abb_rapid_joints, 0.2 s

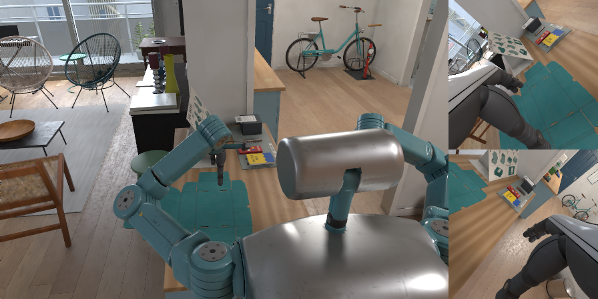R joints 96 44 -54 128 72 -111 71, 438 -180 1150, 0 0 -100, 100 0 0, 96, tips 15 -12 123, 21 106 124, 4 106 125. L joints 90 40 -49 116 63 -111 59, 493 188 1149, 0 0 -100, -100 0 0, 96, tips 15 12 123, 21 -106 124, 4 -106 125. Torso joints 297. Base. Camera -382 263 1737, 86 -9 -50, -12 -99 -2
T_ROB_R: MoveAbsJ [95.9,44.3,-53.7,127.8,72.0,-111.1,71.4], vmax, fine, tool0;
T_ROB_R: g_MoveTo 96.0;
T_ROB_R: Set_thumb [15.0,-12.0,123.1];
T_ROB_R: Set_index [21.2,105.6,124.3];
T_ROB_R: Set_middle [4.0,106.3,125.3];
T_ROB_L: MoveAbsJ [89.8,40.0,-49.0,116.4,62.7,-110.5,59.1], vmax, fine, tool0;
T_ROB_L: g_MoveTo 96.0;
T_ROB_L: Set_thumb [15.2,12.0,123.1];
T_ROB_L: Set_index [21.2,-105.7,124.2];
T_ROB_L: Set_middle [4.1,-106.2,125.3];
Set_torso [297.0];
Set_base [0.0,0.0,0.0];

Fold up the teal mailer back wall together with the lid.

T_ROB_R: MoveAbsJ [95.9,44.1,-53.8,127.6,71.9,-111.1,71.3], vmax, fine, tool0;
T_ROB_L: MoveAbsJ [89.7,40.1,-49.0,116.3,62.6,-110.4,59.0], vmax, fine, tool0;
Set_base [2.2,55.1,-0.9];
